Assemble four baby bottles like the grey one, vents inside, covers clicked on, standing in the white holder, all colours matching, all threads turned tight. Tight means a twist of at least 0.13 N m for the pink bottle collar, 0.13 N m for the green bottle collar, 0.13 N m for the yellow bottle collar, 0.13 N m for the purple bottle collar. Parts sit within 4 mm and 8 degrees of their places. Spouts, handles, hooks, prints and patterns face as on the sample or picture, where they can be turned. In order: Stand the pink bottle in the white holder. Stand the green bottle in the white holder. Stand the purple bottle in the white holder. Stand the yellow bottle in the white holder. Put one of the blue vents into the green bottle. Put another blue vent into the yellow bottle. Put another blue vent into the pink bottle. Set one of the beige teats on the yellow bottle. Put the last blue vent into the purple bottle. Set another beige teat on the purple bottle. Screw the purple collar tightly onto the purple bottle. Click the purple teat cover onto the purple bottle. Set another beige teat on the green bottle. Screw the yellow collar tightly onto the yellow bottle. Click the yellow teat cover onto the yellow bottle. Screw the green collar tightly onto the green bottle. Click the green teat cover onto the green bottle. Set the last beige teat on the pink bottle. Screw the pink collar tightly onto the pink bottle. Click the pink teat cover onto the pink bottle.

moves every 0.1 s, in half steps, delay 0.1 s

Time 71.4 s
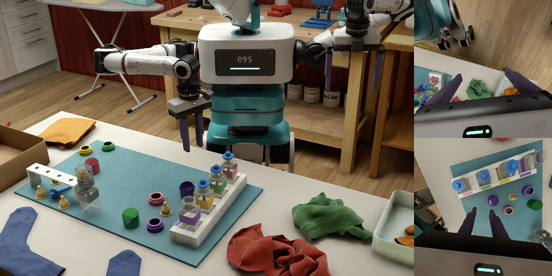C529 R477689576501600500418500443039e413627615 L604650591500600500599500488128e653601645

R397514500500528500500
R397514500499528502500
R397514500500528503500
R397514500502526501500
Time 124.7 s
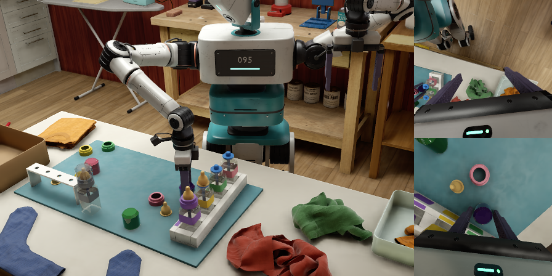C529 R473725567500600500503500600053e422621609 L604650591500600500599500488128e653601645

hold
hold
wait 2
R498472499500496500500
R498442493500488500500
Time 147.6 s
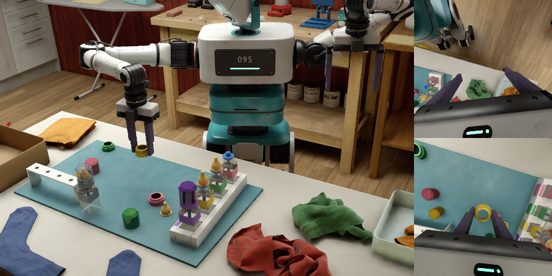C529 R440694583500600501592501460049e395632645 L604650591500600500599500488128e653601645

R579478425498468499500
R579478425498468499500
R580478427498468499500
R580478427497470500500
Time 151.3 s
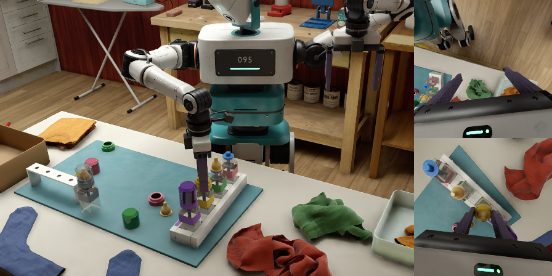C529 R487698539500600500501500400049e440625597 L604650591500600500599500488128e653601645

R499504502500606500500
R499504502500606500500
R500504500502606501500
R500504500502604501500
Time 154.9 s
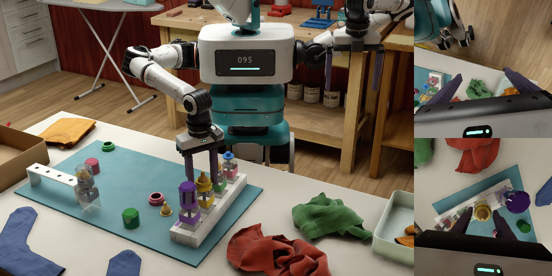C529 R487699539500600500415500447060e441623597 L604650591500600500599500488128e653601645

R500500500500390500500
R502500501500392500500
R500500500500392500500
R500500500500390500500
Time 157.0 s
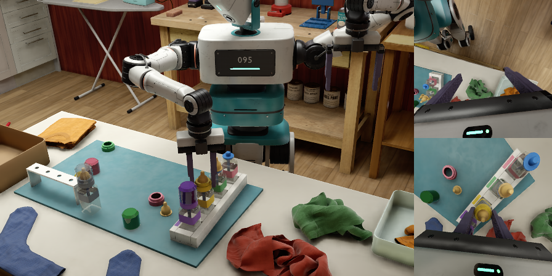C529 R487699539500600500600500508050e439629597 L604650591500600500599500488128e653601645

R500502500500544500500
R500502500500584500500
R500502500500602500500
R500502500500604500500e502488501
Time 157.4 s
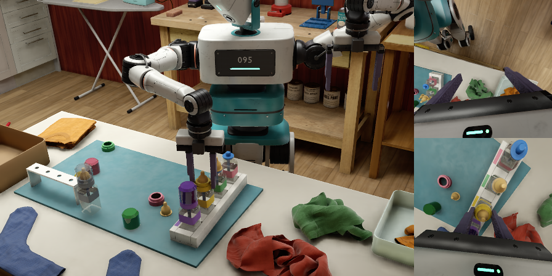C529 R487699539500600500597500476050e439629597 L604650591500600500599500488128e653601645

R500502500500604500500
R500502500500604500500
R498502499500604500500
R498502499500604500500
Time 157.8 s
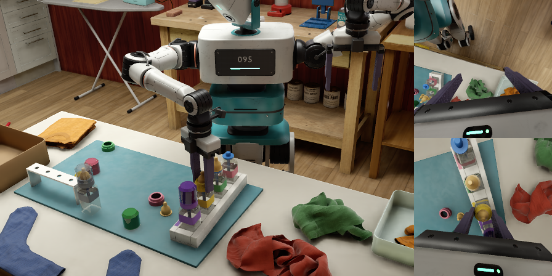C529 R487699539500600500542500409050e440627597 L604650591500600500599500488128e653601645

R500502500499606502500
R500502500499606502500e503484503
R497502500500604500500
R497502500500604500500
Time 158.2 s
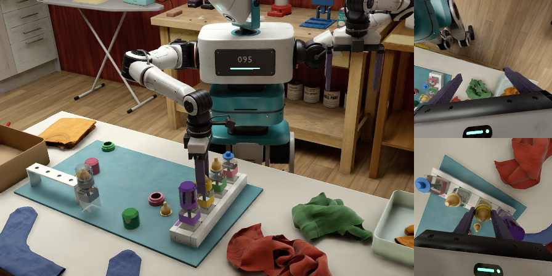C529 R488700539500600500474500403050e440625597 L604650591500600500599500488128e653601645

R500504500500604503500
R500504500500604503500
R499504502502606501500
R497504500500606500500e506484502
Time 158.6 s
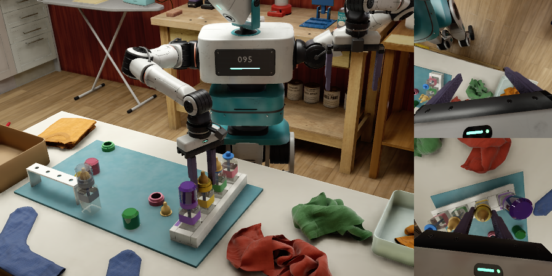C529 R488700539500600500413500450050e441623597 L604650591500600500599500488128e653601645

R499504502502604501500
R499504502500604503500
R499504502502604501500
R499504502502604501500
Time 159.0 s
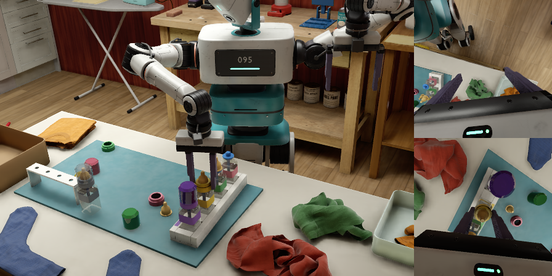C529 R487700539500600499404501527050e442620598 L604650591500600500599500488128e653601645

R499504502502606501500
R499504502502598501500
R500502500502564501500
hold
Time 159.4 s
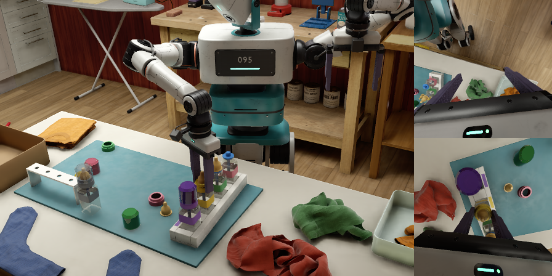C529 R488700539500600500448501586049e443618598 L604650591500600500599500488128e653601645

hold
hold
R500502500500534500500
R500502500500560500500e509486502
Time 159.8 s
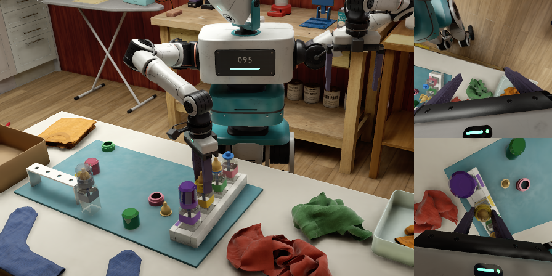C529 R487700539500600500457500590049e443618598 L604650591500600500599500488128e653601645

R499502502500560500500
R497502500500546500500
R498502499500528500500
hold
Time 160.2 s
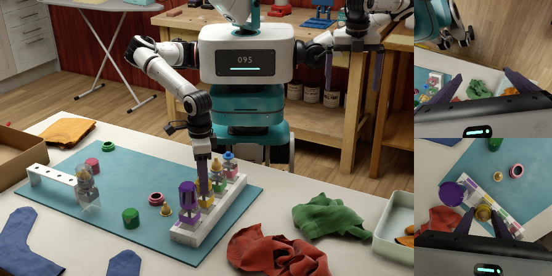C529 R487700539500600500492500600050e444615599 L604650591500600500599500488128e653601645

hold
R500502500500502500514
hold
hold
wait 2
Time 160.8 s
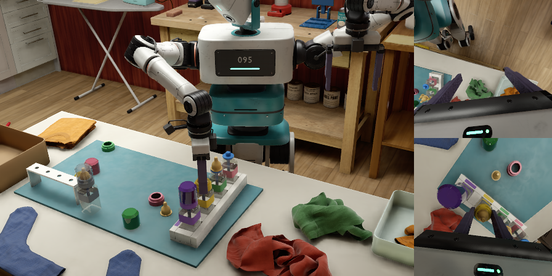C529 R487700539500600500496500600057e444615599 L604650591500600500599500488128e653601645

hold
R500494500
R500474500500498500500
R499452502500496500500
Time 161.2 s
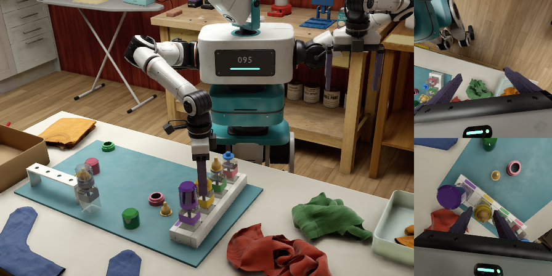C529 R487700539500600500497500600063e444615599 L604650591500600500599500488128e653601645

R490436505500494500500
R478430510500492500500
R457448521500490500500
R440472530502490501500
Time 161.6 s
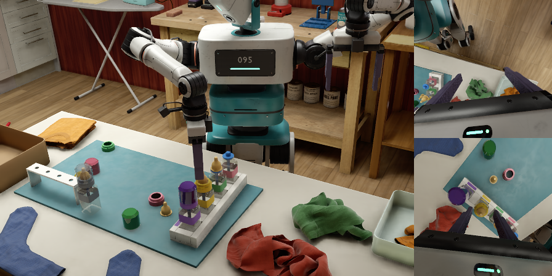C529 R484686541500600499492501600063e442610602 L604650591500600500599500488128e653601645

R422498538502490501500
R412518543500490500500
R408526544501490498500
R408526544503490500500
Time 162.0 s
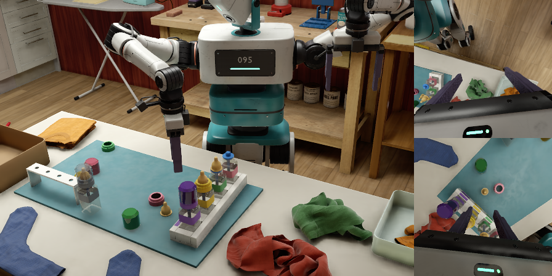C529 R466686549500600499484501599063e428608611 L604650591500600500599500488128e653601645

R409526543502490501500
R411526544500488500500
R410528546500488500500
R410528546502490501500e443536559
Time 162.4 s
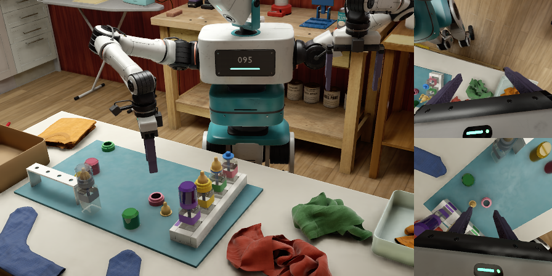C529 R446692559501600499475501597063e412612623 L604650591500600500599500488128e653601645

R409526543502490501500e447540560
R409526543502490501500e452548561
R410526546502490501500e457548564
R410526546502488501500e466540563
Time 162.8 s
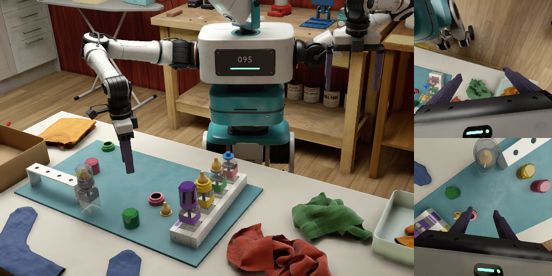C529 R426698569500600500468500595063e400622637 L604650591500600500599500488128e653601645

R408526544500488500500e473532564
R408526544500490500500e477534562
R409526543502490501500e481542558
R409526543500490503500e486538552
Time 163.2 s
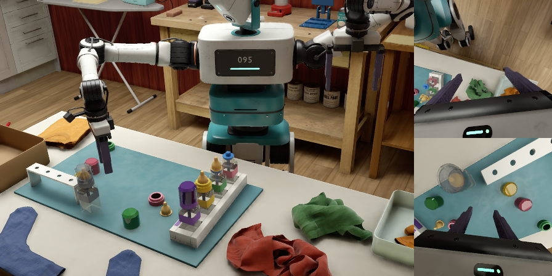C529 R406704579501600500460501592063e393630651 L604650591500600500599500488128e653601645

R411528544502490501500
R416528541500490500500
R433528531500492500500
R455524521
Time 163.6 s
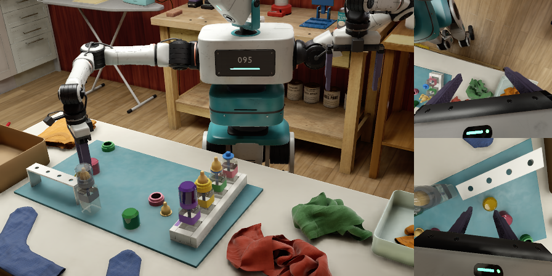C529 R387710588501600500453501588063e391637662 L604650591500600500599500488128e653601645

R478514510
R493504502500500503500
R500500500
hold
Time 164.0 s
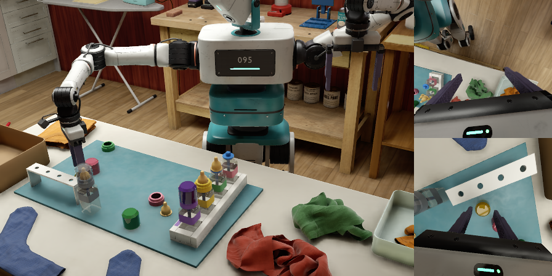C529 R383713590500600500452500588063e391639664 L604650591500600500599500488128e653601645

R500504500
R500528500
R500552500
R500556500
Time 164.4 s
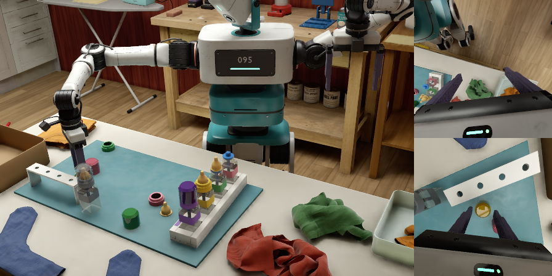C529 R383717590500600500452500588063e391639664 L604650591500600500599500488128e653601645

R500544500
R500524500
hold
hold
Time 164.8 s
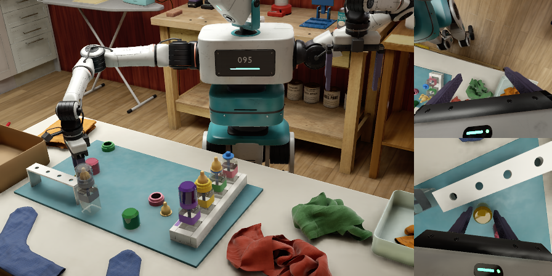C529 R383724590500600500452500588063e391640663 L604650591500600500599500488128e653601645

R500500500500500500483
hold
hold
hold
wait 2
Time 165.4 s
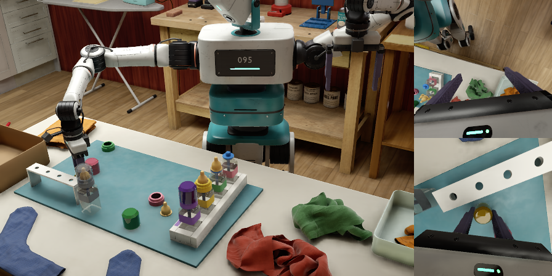C529 R383725590500600500452500588049e391640663 L604650591500600500599500488128e653601645

R500500500500500500496
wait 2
R504476498500496500500
R510448495500492500500
R527430487500488500500
R547424477500486500500
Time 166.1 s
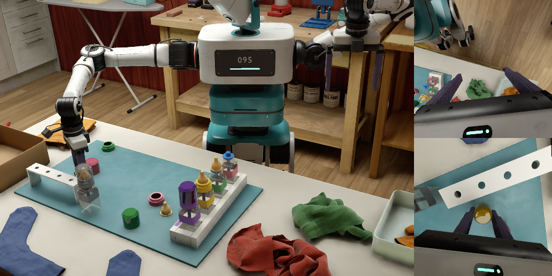C529 R384719589500600500450500586049e391640663 L604650591500600500599500488128e653601645

R567434466500482500500
R582448460501480498500
R589458456501480498500
R592462456500482500500
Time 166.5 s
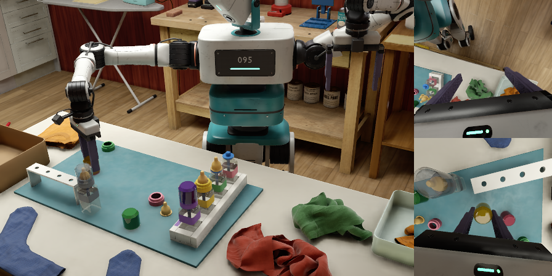C529 R398705583500600500439500579049e392636658 L604650591500600500599500488128e653601645

R595464455500482500500
R592464456500482497500e521466439
R592464456500482497500e527464436
R592464456498480499500e533464435
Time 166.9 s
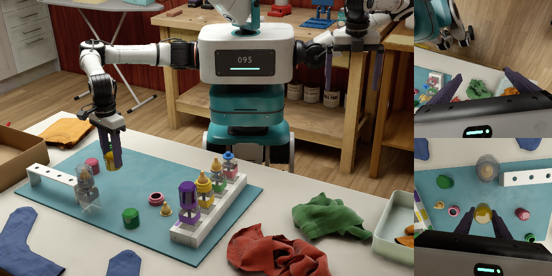C529 R418697573500600500428500570049e395629644 L604650591500600500599500488128e653601645

R592464456500480500500
R590462454500482500500
R593464454498482499500
R593466454498482499500
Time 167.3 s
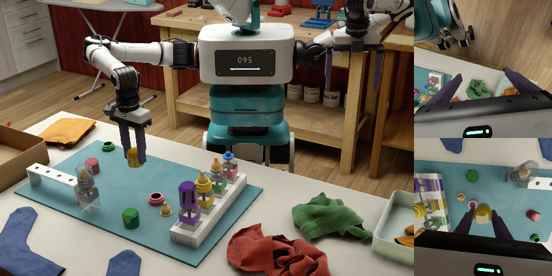C529 R438688563499600500419499558049e404622629 L604650591500600500599500488128e653601645

R593470454500480500500
R593474454500480500500
R596480454498482499500
R596488454498482499500e576484444
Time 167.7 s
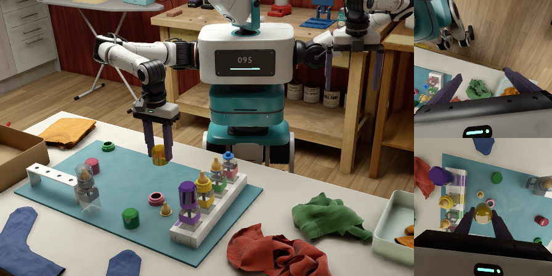C529 R459682553499600501411499546049e417617615 L604650591500600500599500488128e653601645

R596496454498482499500
R593502454498482499500
R575504462498484499500
R553502472498490499500
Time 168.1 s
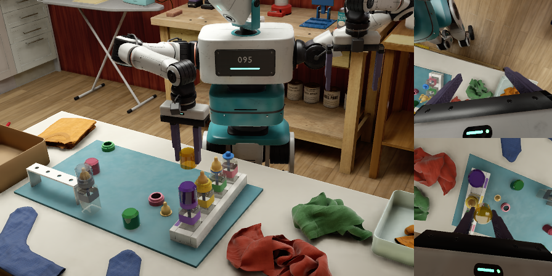C529 R480680543500600501406500533049e435616602 L604650591500600500599500488128e653601645

R527500487498496499500
R508500497
hold
R498500499
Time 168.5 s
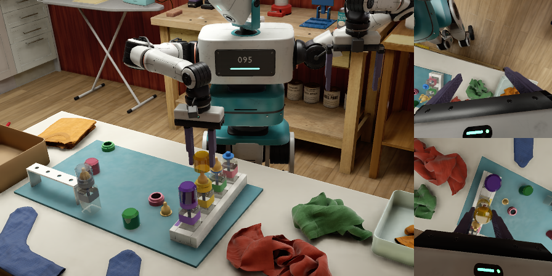C529 R488681539500600500404500529049e442617599 L604650591500600500599500488128e653601645

hold
R500504500500500500492
R499522502
R498542499
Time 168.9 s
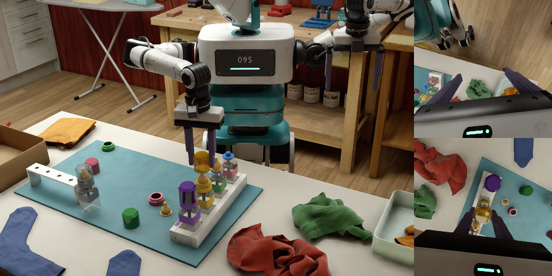C529 R488681539500600500404500529049e442617599 L604650591500600500599500488128e653601645

R498544499
R500534500
R500522500
R500516500
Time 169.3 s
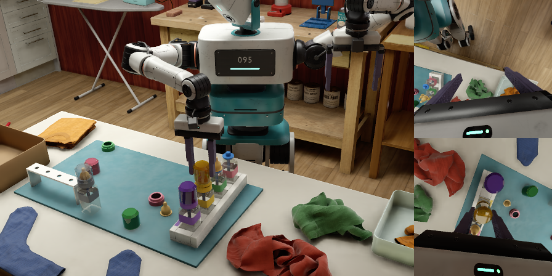C529 R487689539501600500404500529049e441620598 L604650591500600500599500488128e653601645

R500512500
R500512500
R500514500
R500516500
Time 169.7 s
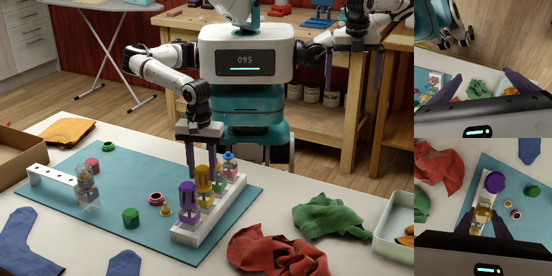C529 R487693539500600500404500529050e440622598 L604650591500600500599500488128e653601645

R500522500
R500532500
R500534500
R500532500
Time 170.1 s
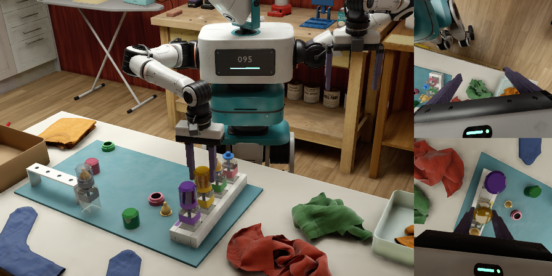C529 R487693539500600500404500529050e441622597 L604650592500600500599500488128e653601645

R498518499
R500504500
R500496500
R500490500
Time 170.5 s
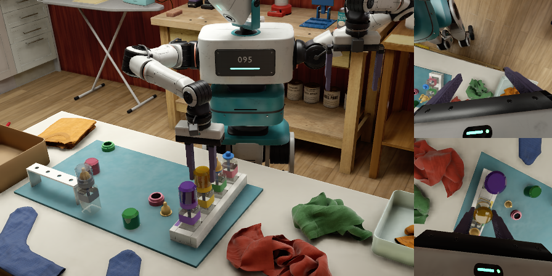C529 R487693539500600500404500529050e440622598 L604651591500600500599500488128e653601645

R500488500
hold
hold
hold
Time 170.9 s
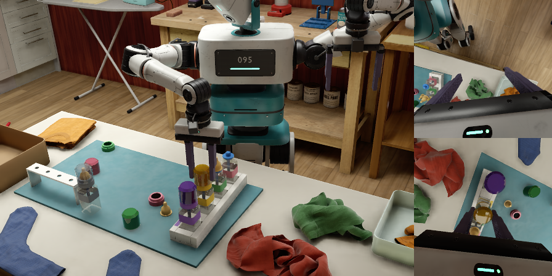C529 R487692539500600500404500529050e440622598 L604650591500600500599500488128e653601645

R500506500
R500512500500500500514
R500510500
hold
hold
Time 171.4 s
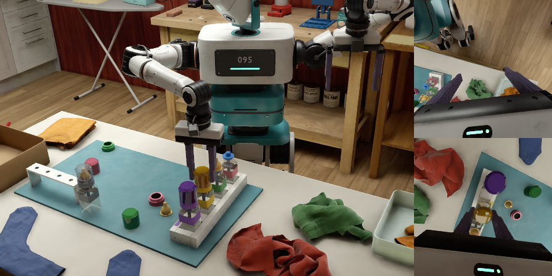C529 R487693539500600500404500529050e440622598 L604650591500600500599500488128e653601645

hold
hold
R500496500500498500500
R500478500500492500500
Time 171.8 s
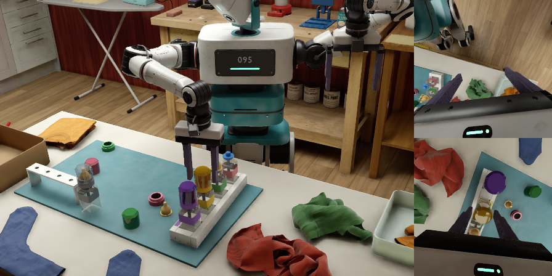C529 R487693539500600500404500528064e440622598 L604650591500600500599500488128e653601645

R500454500500486500500
R499436504500480500500
R495432509500476500500
R480454523500478500500
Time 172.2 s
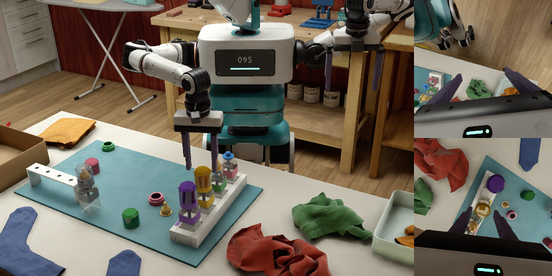C529 R487683540500600500401500517064e441619599 L604650591500600500599500488128e653601645

R466482539500478500500
R450508557500474500500
R440522572500470500500e417502549
R434530578502468501500
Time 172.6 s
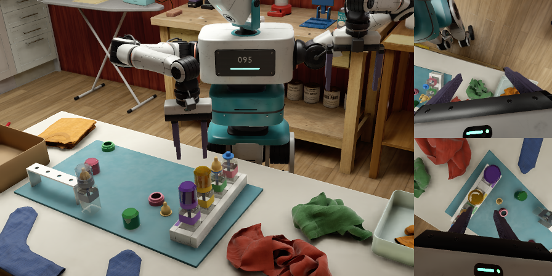C529 R479680550500600499400500497064e431616604 L604650591500600500599500488128e653601645

R434530578502466501500
R434530578503466500500
R434530578503468500500
R434530578503468500500
